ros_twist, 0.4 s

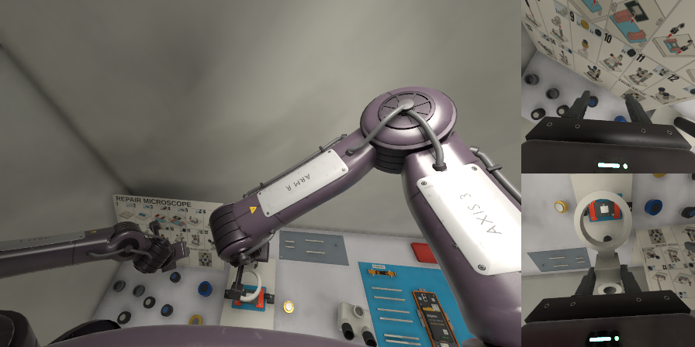R 332 60 262, 26 0 -97, 1 100 0, 44. L 340 323 156, 31 15 -94, 42 -91 0, 66. Base. Head 5 48. Camera 134 10 837, 67 6 -74, 9 -100 0

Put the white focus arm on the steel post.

right_twist: {linear: {x: -0.001, y: 0.000, z: -0.022}, angular: {x: 0.00, y: 0.00, z: 0.00}}
right_gripper: {position: 0.034}
left_twist: {linear: {x: 0.000, y: 0.000, z: 0.000}, angular: {x: 0.00, y: 0.00, z: 0.00}}
left_gripper: {position: 0.066}
cmd_vel: {linear: {x: 0.000, y: 0.000}, angular: {z: 0.000}}
head: {pan: 0.00, tilt: 0.00}
